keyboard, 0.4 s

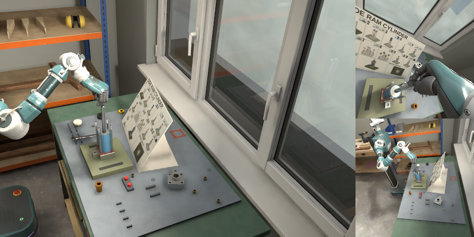R -281 818 1302, 2 100 0, 100 -2 -6, 0, tips 16 57 119, 25 46 123, 5 38 117, -10 42 57, -22 41 52. Base. Camera 1920, 3 56 83, 100 -6 0

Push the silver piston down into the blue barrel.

> a3 f3 w6 thumb 0 2 -2 index -1 -2 0 ring -1 0 -1
